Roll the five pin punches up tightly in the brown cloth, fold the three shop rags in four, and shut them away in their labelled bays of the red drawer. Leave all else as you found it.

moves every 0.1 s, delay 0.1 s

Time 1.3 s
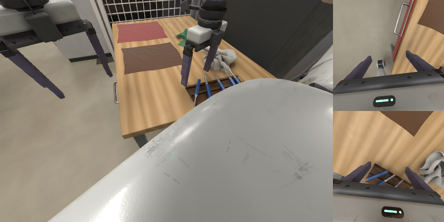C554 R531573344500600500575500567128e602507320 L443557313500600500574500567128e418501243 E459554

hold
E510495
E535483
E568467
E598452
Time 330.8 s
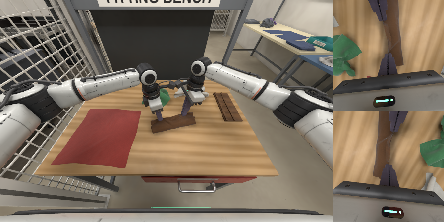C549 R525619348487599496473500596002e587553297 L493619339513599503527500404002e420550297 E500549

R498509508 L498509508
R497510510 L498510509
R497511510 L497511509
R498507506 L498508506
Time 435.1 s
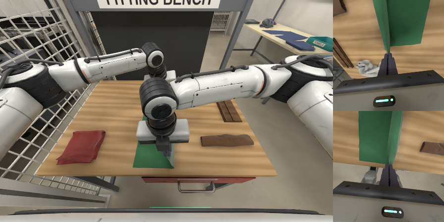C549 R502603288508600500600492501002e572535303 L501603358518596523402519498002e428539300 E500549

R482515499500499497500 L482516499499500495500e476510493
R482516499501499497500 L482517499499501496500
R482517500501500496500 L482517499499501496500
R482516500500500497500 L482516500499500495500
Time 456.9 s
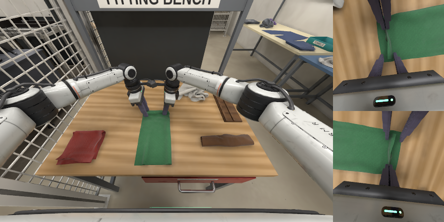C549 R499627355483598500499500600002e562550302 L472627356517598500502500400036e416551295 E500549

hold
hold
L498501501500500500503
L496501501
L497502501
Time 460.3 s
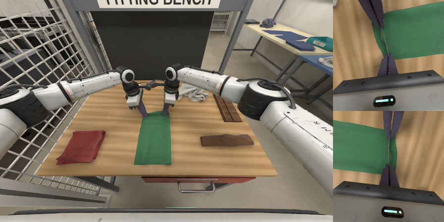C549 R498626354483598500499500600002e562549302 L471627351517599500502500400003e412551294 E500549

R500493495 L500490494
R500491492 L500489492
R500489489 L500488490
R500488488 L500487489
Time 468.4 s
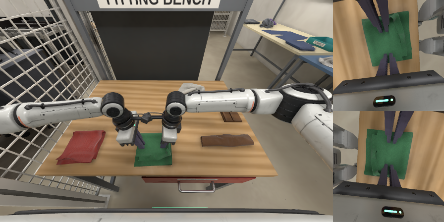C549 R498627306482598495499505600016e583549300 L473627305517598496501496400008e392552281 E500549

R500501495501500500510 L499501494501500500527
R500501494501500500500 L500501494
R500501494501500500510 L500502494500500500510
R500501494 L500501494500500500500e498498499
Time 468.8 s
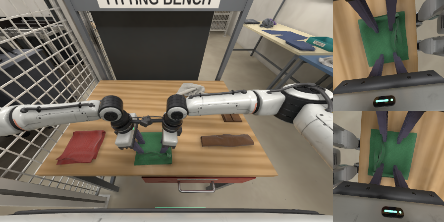C549 R498627303482598497499503600044e584549299 L474627302517598498501498400044e391552280 E500549

R500501495500500500510 L499501494500500500510e498497499
R500500494 L500501494
R500501494500500500509 L500501494500500500509
R500501495 L500501494
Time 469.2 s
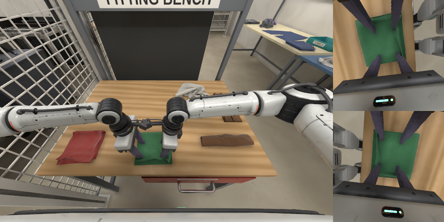C549 R498627301482598498499502600063e584549299 L474627300517598498501498400063e390551279 E500549

R500501495500500499508 L500502495500500500508
R500501495 L500501495
R500501495500499500506 L500501495500500500507
R500501495 L500501495
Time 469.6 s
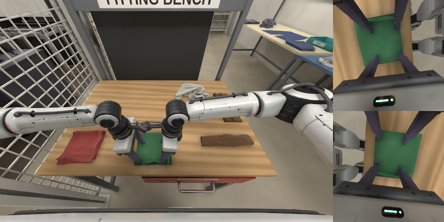C549 R498627299483599498499502600077e584549299 L474627298517598499501499400079e390551279 E500549

R500501496500500500507 L500501496499500500506
R500501497 L499501496
R500501497 L499501496
hold
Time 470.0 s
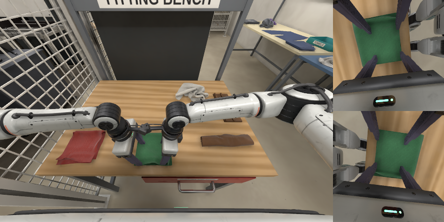C549 R498627297483598498499501600084e584549299 L473627296517598499501499400085e389551278 E500549

hold
hold
R500493499 L500497500
R501486502500500500490 L500494500500499501497
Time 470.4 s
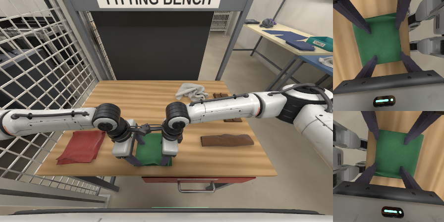C549 R498627297483599498499502600084e584549299 L473627296517598499501499400085e389551278 E500549

R509483516500500501490 L500495504500499506500
R518483530500500502484 L500499509500500511500
R523482537 L500501511500501513500
R523482537501500501486e519487494 L500500510501500514500
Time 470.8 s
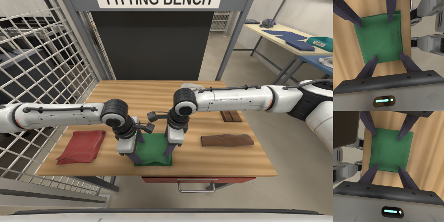C549 R503619306481598498499501600074e589546298 L473626298506600499502499400082e394550283 E500549

R521482536501500501500e517488494 L499500510501500514500
R521483537501500502482e515489494 L499500509500500513500
R520484539503502502500e511493495 L499502506500500508500
R518485540505505501495e508494496 L500504502501500503497
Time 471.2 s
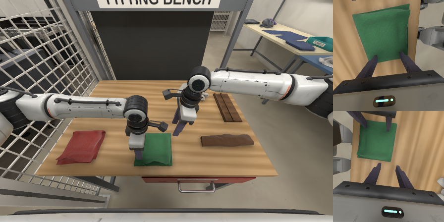C549 R513611322478598500499500600055e596541296 L473626302487599499502499400082e407549292 E500549

R517486539506506501500 L500505500
R516487539507506502495 L500505499
R514491538506507501500 L496503500
R512496536506508500495 L493502501500500501500
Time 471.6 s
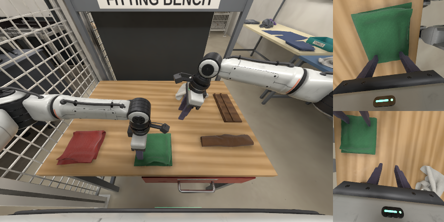C549 R520606340477597510508491599045e600539294 L473628302486599500502500400079e409550293 E500549

R510497535506508499500 L490502501500500502500
R510498533506507499500 L488502501500500503500
R506499526504506499500e493496504 L482502500500500505500
R503501518503505498500 L475502501500500507500
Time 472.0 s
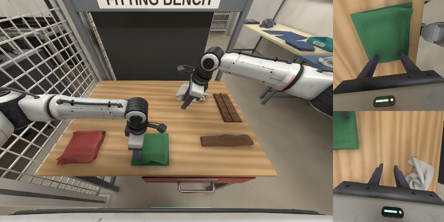C549 R525605355479596520519484597040e598539295 L469627303483598499502500400079e407549292 E500549

R501501515502503498500 L471502501500500507500e491494496
R501502514502503499500 L470502501500500507500
R501503514502503499500 L470502501500500508500
R500503514501503499500 L470502501500500508500
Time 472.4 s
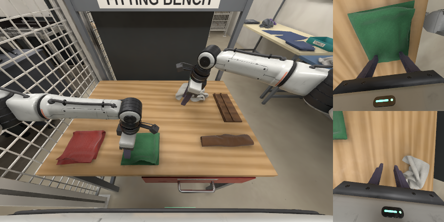C549 R525605361482595524524480595040e595538297 L457627303473596499502499400079e403547290 E500549

R500502515501503499500 L470502501501500507500
R500502515502503499500 L470502501501501507500
R501502514502504499500 L470502501500500508500
R501503514501504499500 L470502502500500508500
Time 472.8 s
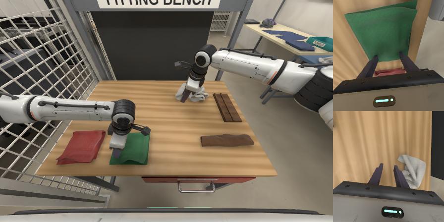C549 R525606368485595527528478594040e591538298 L445627303463593499501500400079e399546288 E500549

R501502515501503498500 L470502502500500508500
R500502514502502498500 L472502501500500507500
R500501508501502499500 L482502500
L493502500
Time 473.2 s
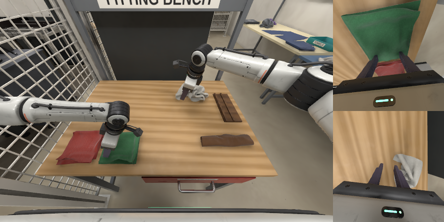C549 R526607374488595529531476592040e586539300 L433626304454589499502499400079e396545285 E500549

R500500501
hold
L499501500
L502491500501500499500
R501500500 L506482502501500496492e496489498
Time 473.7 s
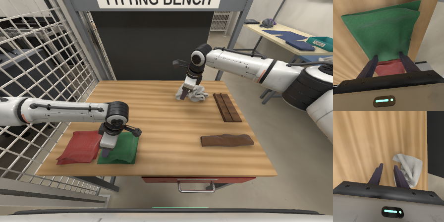C549 R526607374488595529532476592040e585539300 L433626304453588499502499400079e395544285 E500549

R508499500500498500500 L517480513502497492493e500487501
R515499499499495499500 L528483526503493490486
R518501500498495498500 L533486532504492489500
R519502500498495498500 L532487532505492488478
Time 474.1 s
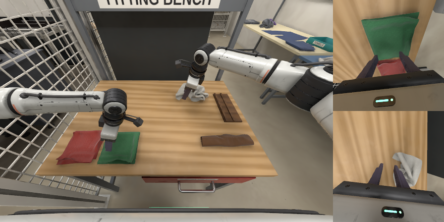C549 R529607374488595528528476593040e587539299 L440618310463593500507502400079e396540286 E500549

R518500499498495498500 L532486532505492488500
R518500499499495498500 L533486532505493489478
R518500500499495498500 L532486532505493489500
R517501500498495498500 L532486531505492488500
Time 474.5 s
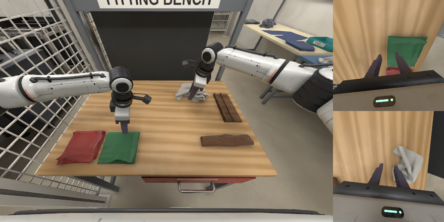C549 R537607374489596525521478595040e591539298 L454612324479598503520507402050e401539290 E500549

R515501500498496498500 L532490528504489490500e516496509
R512502500e503497499 L532495526504487492497
R511502501499499499500 L532497525504486492500
R510502501499498498500 L531498525503485492500
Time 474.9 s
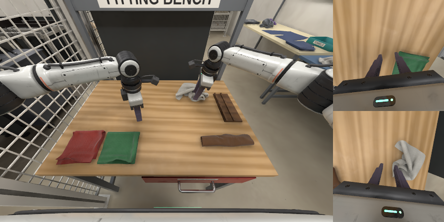C549 R544608373490597522515480597040e593539297 L469608337493600507536509407047e409538294 E500549

R509503501 L531498525503485492500
R510502501499498499500 L532497525504486493496
R511502501499498499500 L532497525504486493500
R510502501499499498500 L531497525504486492500
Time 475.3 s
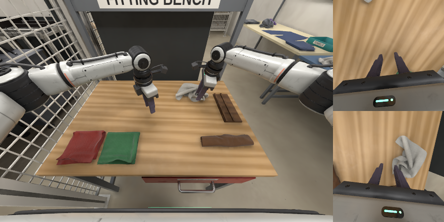C549 R548609374491598520511481598040e594539297 L482607348502599510557507418043e419540298 E500549

R510502501499499498500 L530497525504486492500
R510502501499498499497 L531497525503485493497
R511502501499498499500 L532497525503485493500
R510502501 L529496524504487493500
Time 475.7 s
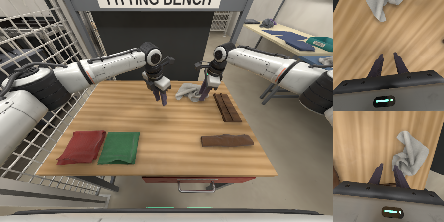C549 R553610375493598518509482598040e594539297 L496606359510598516575503434040e431541301 E500549

R506501500500500499500 L517497515503492495500
R502500500500500499500
hold
hold
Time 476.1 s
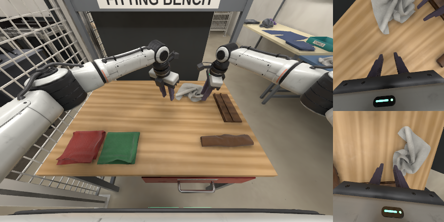C549 R556610375494598518507483598037e594539297 L504604366515597521583499444040e439542301 E500549

hold
hold
R503498490499498501500 L511511515506499497487
R506496480497496503500 L523521530511499493473
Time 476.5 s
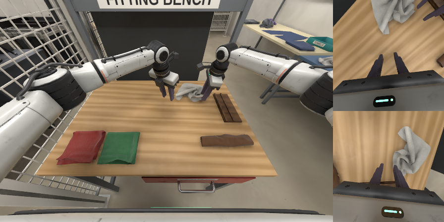C549 R556610374494598517507483598037e594539297 L505605367515596523583500444040e438542301 E500549

R509496477496496504500 L528524534512499492500
R508497477496496503500 L528522535513498491466
R507496477496496503500e518497489 L527522534514498491500e522518497
R507496479496496503500e516496490 L525522532513499492500e525516495
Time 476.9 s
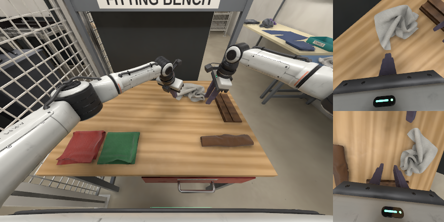C549 R559608364489599512501488599037e603539292 L516615382526588540584500446000e446549300 E500549

R505497487497497502500 L517518522508499495500
L508514511504500498500
L503511507
R499501500 L502512505
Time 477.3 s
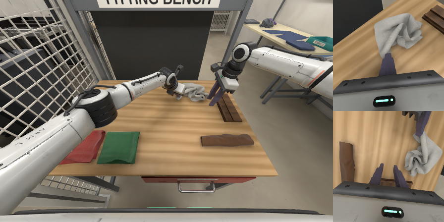C549 R561606360486599508498491600037e608537289 L522622390530582548585500447000e456554298 E500549

L502509503
L501506501
L500504500
L500504500
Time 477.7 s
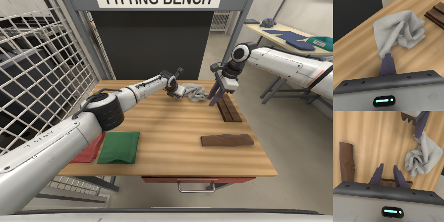C549 R561607360486599508498492600037e608538289 L522626391531582548584500446000e461556297 E500549

L500503500
hold
hold
L501502492498500501500
L501502485497500501500
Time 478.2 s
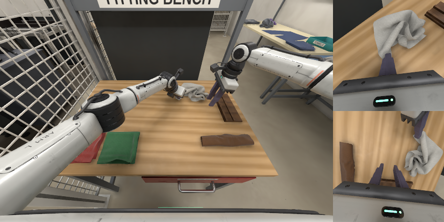C549 R561607360486599508498492600037e608538289 L523626391531582549585500447000e462556297 E500549

L501502483497500502500
L500503482497500502500
R500500500 L501503482497500502500
L500502482496500502500
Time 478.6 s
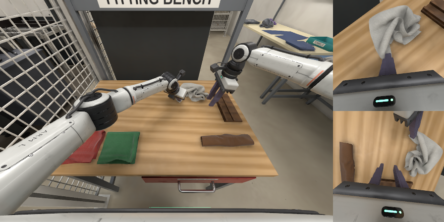C549 R561607360486599508498492600037e608538289 L523626385529584546585500447000e455556298 E500549

L500502482496500502500
L500503482497500502500
L501502482497500502500e495496502
L501502483496500502500
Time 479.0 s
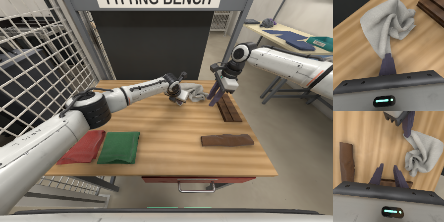C549 R561607360486599508498492600037e608538289 L524626377527586543585500447000e451556299 E500549

L500502490
L499502496
hold
hold
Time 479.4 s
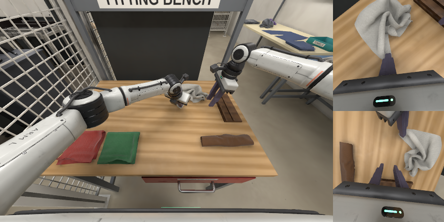C549 R561607360486599508498492600037e608538289 L524627373525588540585500447000e449555299 E500549

L500499499
L499496499499500501517
L498493500499498501500
L498491499499497501533
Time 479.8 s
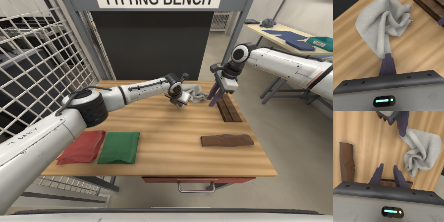C549 R561607360486599508498492600037e608538289 L524626372525589540585500447000e449555299 E500549

L498491498498497501500
L496491498498496501540
L496491498498496501531
L497491498498496501500
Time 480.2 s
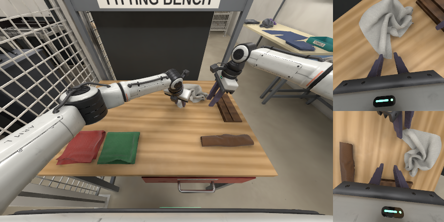C549 R561607360486599508498492600037e608538289 L523622371521590539588500452049e449553300 E500549

L499495499
hold
L500500500
hold
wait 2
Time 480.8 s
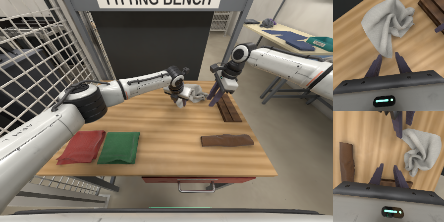C549 R561607360486599508498492600037e608538289 L522620371520591538589500455050e450551300 E500549

L501504505501505500492
L502508509501511499484
L502509510501513499500
L502509509502511499500
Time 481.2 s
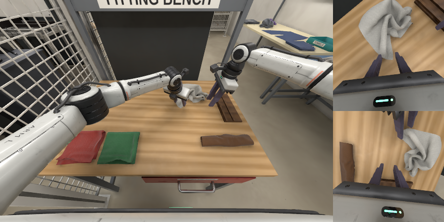C549 R561607360486599508498492600037e608538289 L523622374524590536584500445049e450552300 E500549

L502509505502507499500
L501510501
L500507500
L500504500
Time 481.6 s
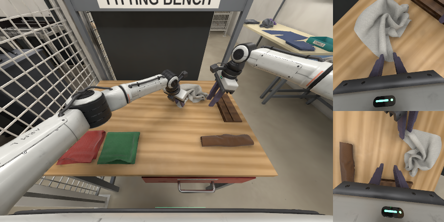C549 R561607360486599508498492600037e608538289 L523626375528589535578500438034e452555299 E500549

L500503500
L500503500
hold
hold
L500502500500500500495
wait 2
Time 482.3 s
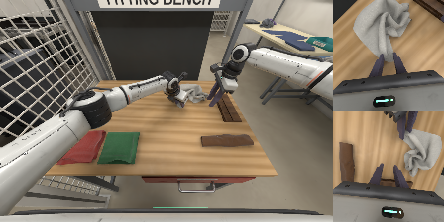C549 R561607360486599508498492600037e608538289 L523627375528589536579500438034e452556299 E500549

hold
hold
hold
L499502500499500500496
hold
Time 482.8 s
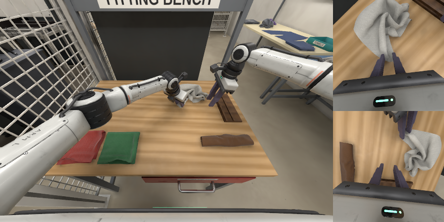C549 R561607360486599508498492600037e608538289 L523627376528589536579500438029e452556299 E500549

hold
hold
L500502500500500500495
hold
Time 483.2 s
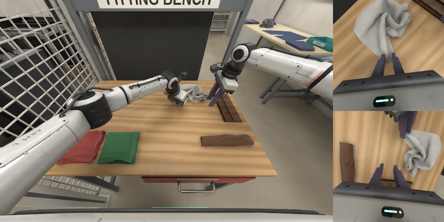C549 R561607360486599508498492600037e608538289 L523627376528589536578500438020e452556299 E500549

hold
hold
L499502500500499500496
hold
hold
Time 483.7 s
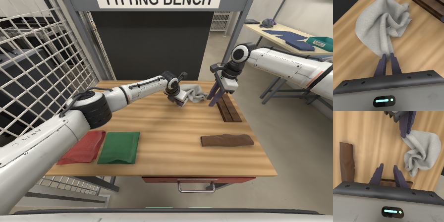C549 R561607360486599508498492600037e608538289 L523627376528589536579500438016e452556299 E500549

hold
L500502499499500501495
hold
hold
L499502500
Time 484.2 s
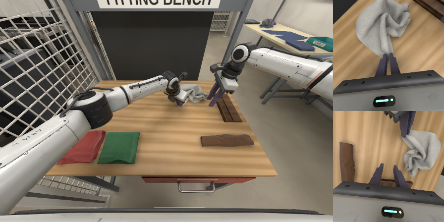C549 R561607360486599508498492600037e608538289 L523627375528589536579500438011e452556299 E500549

L499502500500500500497
hold
hold
hold
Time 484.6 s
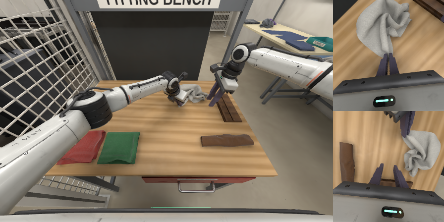C549 R561607360486599508498492600037e608538289 L523627376528589536579500438007e452556299 E500549

L499502500499500500495
hold
hold
hold
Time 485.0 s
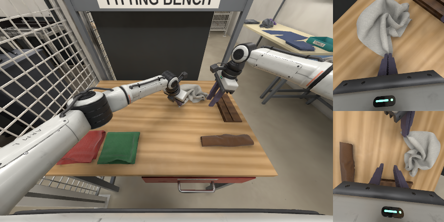C549 R561607360486599508498492600037e608538289 L523627376528589536579500438002e452556299 E500549

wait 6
L498497498
L496491495
L496488494
L495487494e486491503
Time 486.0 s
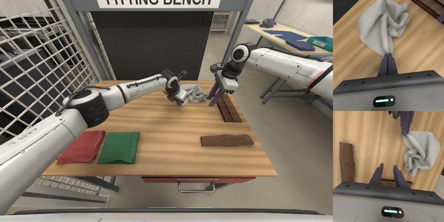C549 R561607360486599508498492600037e608538289 L522624374528589536579500438002e450555299 E500549

L493482490499501501500e483487504
L489478485497501502500
L486477482496501503500
L486476482496502503500
